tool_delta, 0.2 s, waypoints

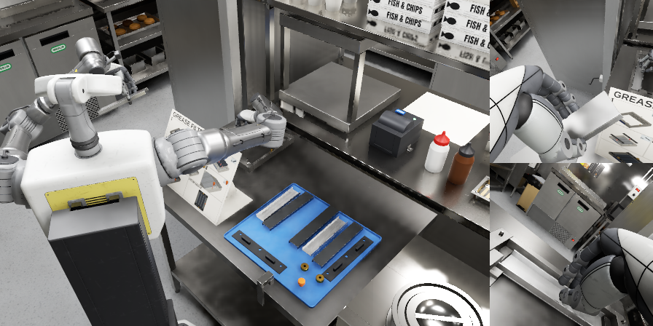R -68 1190 1624, -21 95 23, -70 -31 64, 3, tips 17 41 134, 27 60 136, 7 61 135, -11 47 60. L -467 846 1416, 32 92 -21, -3 -21 -98, 36, tips 14 -24 134, 26 -76 135, 7 -77 135, -11 -47 60. Base. Camera 2113, -3 65 76, 100 5 0

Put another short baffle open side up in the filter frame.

R515521454495504492511t499494500i500507499m500505500r500499506 L492505499491515494485t500477494i499511497m499512495r500501500 B500500500
